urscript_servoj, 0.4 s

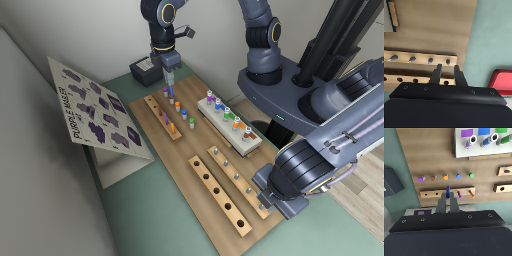R joints -10 27 -5 83 -19 72 15, 507 -223 191, 1 0 -100, 6 100 0, 8. L joints -1 35 -3 88 -22 58 7, 517 247 87, 0 0 -100, 6 100 0, 30. Torso joints 466. Camera 742 252 611, -33 -50 -80, -80 59 -4
servoj([-0.1689, 0.4726, -0.0873, 1.4532, -0.3279, 1.2588, 0.2575]) # right
rq_move(236) # right
servoj([-0.0155, 0.6135, -0.0564, 1.5432, -0.3793, 1.0066, 0.1136]) # left
rq_move(185) # left
set_torso([0.466])

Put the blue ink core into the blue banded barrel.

servoj([-0.3611, 0.3460, -0.0365, 1.6434, -0.3327, 1.2828, 0.5018]) # right
rq_move(255) # right
